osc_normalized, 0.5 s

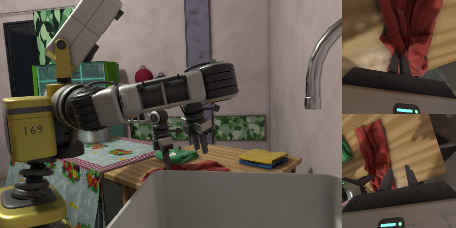R 459 -127 152, 30 14 -95, 0 -99 -14, 33. L 433 56 47, 5 -17 -98, -29 -95 15, 6. Base. Camera -169 -877 400, 56 82 -12, 82 -56 -5

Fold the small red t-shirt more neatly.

[0.000, 0.000, 0.000, 0.000, 0.000, 0.000, 0.39, 0.001, 0.001, -0.056, 0.000, 0.000, 0.000, 0.89, 0.000, 0.000, 0.000]
